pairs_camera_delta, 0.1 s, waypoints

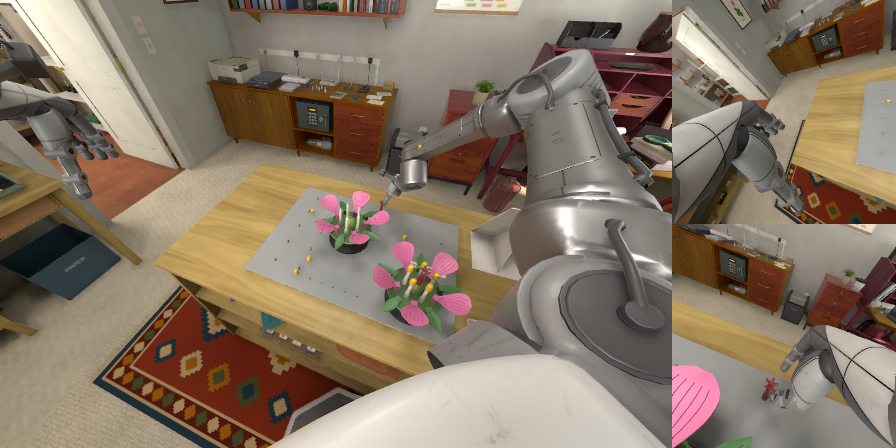R 204 -106 895, -27 58 77, 40 -66 64, 19, tips 14 26 134, 17 75 136, 7 47 80, -11 43 72. L -397 -92 373, 0 68 73, 42 66 -62, 104, tips 9 10 133, 25 -112 135, 6 -113 135, -11 -113 131. Base. Head -25 47. Camera 694, 0 -68 -73

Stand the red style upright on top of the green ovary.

R: position x=-2 y=+5 z=+5 rotation rx=-0.1 ry=+2.1 rz=-0.6 grip=-1 thumb thumb_x=+0 thumb_y=+0 thumb_z=+0 index index_x=+0 index_y=+0 index_z=+0 middle middle_x=+0 middle_y=+0 middle_z=-1 ring ring_x=+0 ring_y=+0 ring_z=+0 | L: position x=+1 y=+0 z=+0 rotation rx=+0.1 ry=+0.0 rz=+0.0 | base forward=+0 left=+0 turn_left=+0.0 | head pan=-0.7 tilt=+0.0
